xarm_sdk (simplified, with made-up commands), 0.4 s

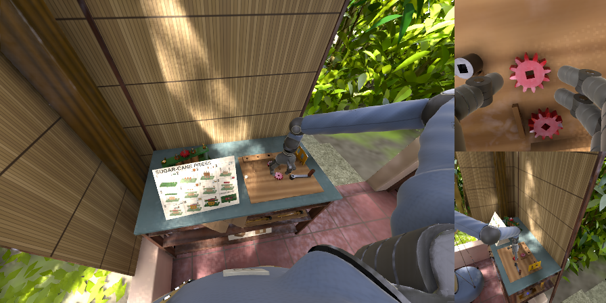R 635 -489 63, 0 0 -100, 29 96 0, 64, tips 0 -44 176, 15 42 178, -15 42 178. Base. Head -13 46. Camera 135 -27 867, 68 -15 -72, -22 -98 0
arm.set_servo_cartesian([634.9, -489.2, 63.1, -179.8, -0.2, 163.2])
arm.set_gripper_position(355)
arm.move_thumb(0.0, -44.0, 176.0)
arm.move_index(15.2, 42.1, 177.6)
arm.move_middle(-15.2, 42.1, 177.6)
base.move(0.0, 0.0, 0.0)
head.move(-12.7, 45.7)

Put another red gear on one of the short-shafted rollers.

arm.set_servo_cartesian([634.8, -489.9, 58.7, -179.7, 0.0, 163.4])
arm.set_gripper_position(360)
arm.move_thumb(0.0, -44.1, 176.0)
arm.move_index(15.2, 41.8, 177.7)
arm.move_middle(-15.2, 42.5, 177.6)
base.move(-0.1, 0.0, 0.0)
head.move(-12.6, 45.7)
